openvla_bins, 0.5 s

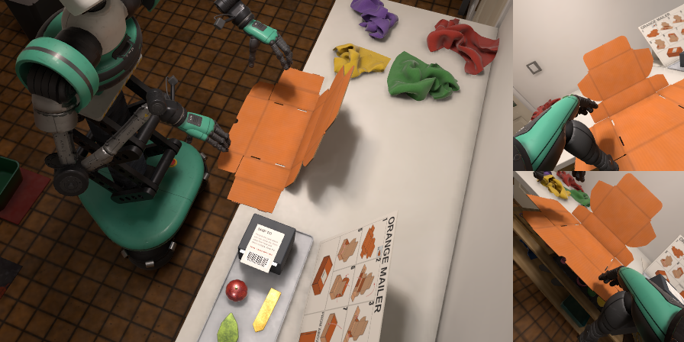R -145 -90 1521, 10 54 84, 99 4 -15, 96, tips 15 -12 123, 21 104 125, 4 106 125, -13 107 122, -28 104 102. L 38 -324 1546, 18 78 60, -89 -12 43, 96, tips 16 13 123, 21 -106 124, 4 -106 125, -13 -107 122, -28 -104 102. Base. Camera 2073, 0 -54 -84

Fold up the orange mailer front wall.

181 128 129 125 89 77 191 128 138 129 128 118 128 128 117 128 128 117 128 129 119 132 126 145 137 114 185 96 255 128 128 128 128 128 128 128 128 128 128 128 128 128 128 128 128 128 128
